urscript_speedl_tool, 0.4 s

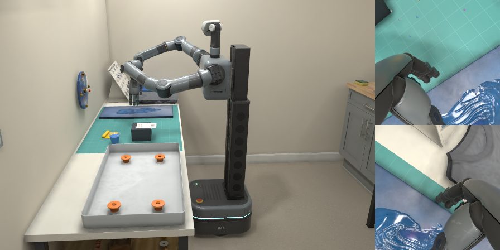R -381 615 2440, -4 77 -64, -4 64 77, 96, tips 16 -12 122, 29 104 124, 6 107 125, -18 107 121. L -369 611 2235, -11 76 64, -5 -65 76, 96, tips 17 13 122, 29 -104 124, 6 -107 124, -18 -107 121. Base. Camera 764, 0 34 94, 100 0 0

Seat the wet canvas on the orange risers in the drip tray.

speedl(in_tool([-0.027, 0.111, 0.120, 0.00, 0.00, 0.00]), a=5) # right
rq_move(0) # right
set_thumb([0.000, 0.000, 0.000]) # right
set_index([0.000, 0.000, 0.000]) # right
set_middle([0.000, 0.000, 0.000]) # right
set_ring([0.000, 0.000, 0.000]) # right
speedl(in_tool([-0.024, -0.097, 0.141, 0.00, 0.00, 0.00]), a=5) # left
rq_move(1) # left
set_thumb([0.000, 0.000, 0.000]) # left
set_index([0.000, 0.000, 0.000]) # left
set_middle([0.000, 0.000, 0.000]) # left
set_ring([0.000, 0.000, 0.000]) # left
set_base([0.000, 0.000, 0.000])
